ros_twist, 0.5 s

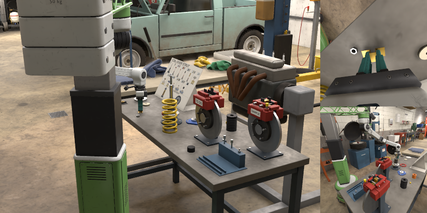R 855 -15 798, 1 0 -100, 99 14 1, 17. Base. Camera -1650 -439 1665, 94 11 -32, 11 -99 -2

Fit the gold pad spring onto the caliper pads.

twist: {linear: {x: 0.000, y: 0.000, z: 0.131}, angular: {x: 0.00, y: 0.01, z: 0.00}}
gripper: {position: 0.000}
cmd_vel: {linear: {x: 0.000, y: 0.000}, angular: {z: 0.000}}
